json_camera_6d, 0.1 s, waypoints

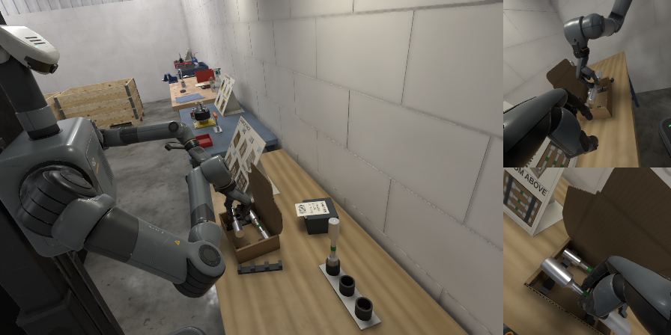R -60 176 990, -20 90 37, 92 5 39, 8, tips 19 34 123, 25 59 126, 6 58 124, -14 42 56. L -197 47 1150, 16 95 28, -73 -8 68, 17, tips 16 -24 123, 26 -70 125, 6 -44 75, -13 -40 66. Base. Camera 1548, -13 -87 -48
{"right": {"position": [-0.060, 0.176, 0.990], "rotation": [-0.332, -0.424, 0.843, 0.921, 0.048, 0.387], "gripper": 0.008, "thumb": [0.019, 0.034, 0.123], "index": [0.025, 0.059, 0.126], "middle": [0.006, 0.058, 0.124], "ring": [-0.014, 0.042, 0.056]}, "left": {"position": [-0.197, 0.047, 1.150], "rotation": [-0.664, 0.314, -0.678, -0.730, -0.077, 0.679], "gripper": 0.017, "thumb": [0.016, -0.024, 0.123], "index": [0.026, -0.070, 0.125], "middle": [0.006, -0.044, 0.075], "ring": [-0.013, -0.040, 0.066]}, "base": [0.000, 0.000, 0.000]}

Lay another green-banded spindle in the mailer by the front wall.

{"right": {"position": [-0.054, 0.183, 0.993], "rotation": [-0.331, -0.432, 0.839, 0.921, 0.046, 0.386], "gripper": 0.000, "thumb": [0.023, 0.062, 0.111], "index": [0.023, 0.040, 0.118], "middle": [0.006, 0.045, 0.118], "ring": [-0.013, 0.042, 0.056]}, "left": {"position": [-0.197, 0.046, 1.148], "rotation": [-0.665, 0.317, -0.676, -0.728, -0.074, 0.681], "gripper": 0.016, "thumb": [0.016, -0.024, 0.123], "index": [0.025, -0.070, 0.125], "middle": [0.006, -0.044, 0.075], "ring": [-0.013, -0.040, 0.066]}, "base": [0.000, 0.000, -0.001]}
